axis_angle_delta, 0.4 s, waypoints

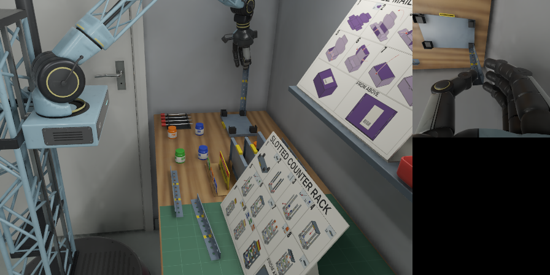R 785 513 1087, 16 19 -97, -4 98 19, 17, tips 0 -20 176, 30 15 177, 0 20 178, -30 15 177. Base. Camera 349 -1068 1509, 15 88 -45, 99 -15 3

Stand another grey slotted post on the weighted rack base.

position: 0.0 0.0 0.7; gripper: 1.7; thumb: 0.0 -0.2 0.0; index: 0.0 0.3 0.0; middle: 0.0 -0.1 0.0; ring: 0.0 0.3 0.0
base: 0.0 0.0 0.0
